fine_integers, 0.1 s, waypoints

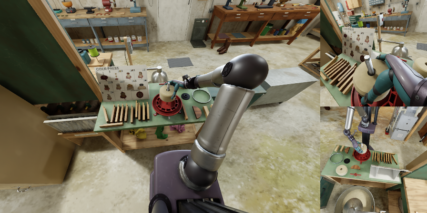R 565 75 206, -22 66 -72, 94 33 1, 96, tips 16 -22 119, 21 113 120, 3 112 123, -13 108 121, -28 104 102. Base. Camera 17 151 773, 59 -2 -81, -3 -100 0
56459,7515,20605,-14207,-20051,-5826,9600,1560,-2170,11866,2082,11319,12005,346,11181,12310,-1292,10790,12111,-2819,10432,10224,0,0,0

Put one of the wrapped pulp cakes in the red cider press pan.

56390,7445,14934,-14448,-20254,-5496,9600,1322,817,12456,2048,8773,12603,553,9176,12564,-1110,9293,12411,-2819,10450,10248,0,0,0
